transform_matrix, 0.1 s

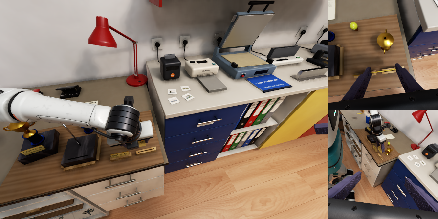R 272 -277 1078, 38 67 -64, 92 -37 15, 128. L 434 137 843, 38 12 -92, 31 -95 1, 71. Base. Camera 152 5 1298, 72 5 -69, 7 -100 0
right matrix: 0.135 0.917 0.376 0.272 0.641 -0.370 0.672 -0.277 0.756 0.150 -0.637 1.078; gripper: 0.128
left matrix: 0.872 0.310 0.378 0.434 0.287 -0.951 0.118 0.137 0.396 0.006 -0.918 0.843; gripper: 0.071
base: 0.000 0.000 0.000

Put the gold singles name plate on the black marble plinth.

right matrix: 0.135 0.916 0.377 0.271 0.642 -0.371 0.671 -0.277 0.755 0.151 -0.638 1.078
left matrix: 0.873 0.312 0.376 0.421 0.287 -0.950 0.121 0.186 0.394 0.002 -0.919 0.857; gripper: 0.061
